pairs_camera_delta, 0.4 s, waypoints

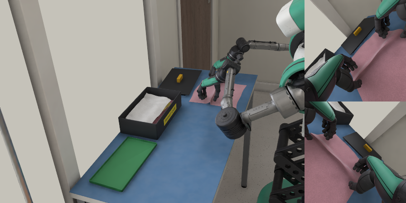R 356 -109 1821, 5 87 49, -99 -3 15, 39, tips 15 21 124, 21 74 125, 4 74 126, -12 74 122, -28 76 110. L 281 -21 1678, 4 86 51, 79 29 -55, 38, tips 15 -21 124, 21 -74 126, 4 -74 125, -13 -74 121, -27 -76 109. Base. Camera 849, -8 -87 -49

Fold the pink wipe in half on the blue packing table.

R: position x=+6 y=+6 z=-1 rotation rx=-0.1 ry=-0.1 rz=-0.9 grip=+2 thumb thumb_x=+0 thumb_y=-1 thumb_z=+0 index index_x=+0 index_y=+1 index_z=+0 middle middle_x=+0 middle_y=+0 middle_z=-1 ring ring_x=+0 ring_y=+1 ring_z=+0 little little_x=+0 little_y=+1 little_z=+0 | L: position x=+8 y=+3 z=+3 rotation rx=-0.3 ry=+0.7 rz=-0.7 grip=+1 thumb thumb_x=+0 thumb_y=+1 thumb_z=+0 index index_x=+0 index_y=-1 index_z=-1 middle middle_x=+0 middle_y=+0 middle_z=+0 ring ring_x=+0 ring_y=-1 ring_z=+0 little little_x=+0 little_y=-1 little_z=+0 | base forward=+0 left=+0 turn_left=+0.0
